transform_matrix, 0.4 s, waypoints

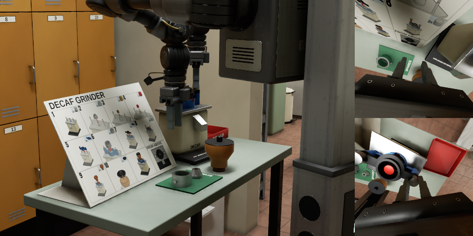R 534 -108 241, 0 0 -100, 75 -66 0, 24. L 403 96 151, 1 0 -100, 40 -92 0, 39. Base. Camera -814 1095 510, 75 -62 -21, -64 -77 0
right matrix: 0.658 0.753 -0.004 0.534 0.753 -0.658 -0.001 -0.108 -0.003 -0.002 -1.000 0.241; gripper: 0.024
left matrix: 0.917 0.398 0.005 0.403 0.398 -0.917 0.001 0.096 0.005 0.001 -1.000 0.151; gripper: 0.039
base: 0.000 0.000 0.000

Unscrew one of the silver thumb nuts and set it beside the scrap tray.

right matrix: -0.289 0.957 -0.001 0.534 0.957 0.289 -0.004 -0.108 -0.004 -0.002 -1.000 0.240; gripper: 0.014
